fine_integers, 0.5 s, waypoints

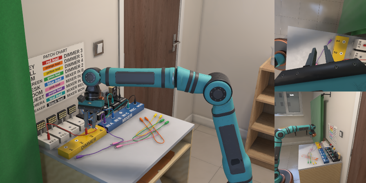R 494 597 187, -21 21 -96, 71 70 0, 26. Camera -710 1126 949, 76 -50 -41, -54 -84 2
49377,59745,18682,-11044,-26401,-1658,2565

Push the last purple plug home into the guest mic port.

51602,62927,17876,-17879,-20898,-4297,2565
